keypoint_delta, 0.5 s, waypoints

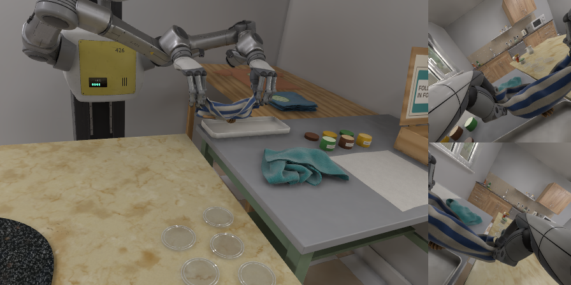R -4 321 928, 23 93 -30, 37 -36 -85, 0, tips 16 38 135, 24 53 135, 7 55 136, -11 51 131. L 191 320 1013, 6 93 -37, -37 36 86, 0, tips 17 -40 135, 27 -54 136, 6 -53 135, -11 -51 131. Base. Camera 1245, 6 44 90, 99 -13 0

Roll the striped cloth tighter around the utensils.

R426500428496502506493507513t502522492i498487495m499494497r500500500 L425500427496502510496504509t502478492i495513495m499504498r500500500 B500500500
